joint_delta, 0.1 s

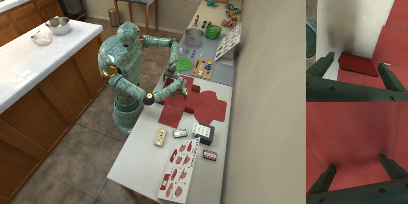R joints 86 12 -84 75 109 -94 0, 544 10 16, 0 21 -98, -100 0 0, 100. L joints 90 36 -88 115 119 -111 25, 423 125 44, -5 1 -100, 100 0 -5, 100. Torso joints 269. Base. Camera 666 -878 1030, -24 58 -78, 93 37 -1

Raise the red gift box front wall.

R488498497494487511492501 L508492505470513494481500 T499 B500500500
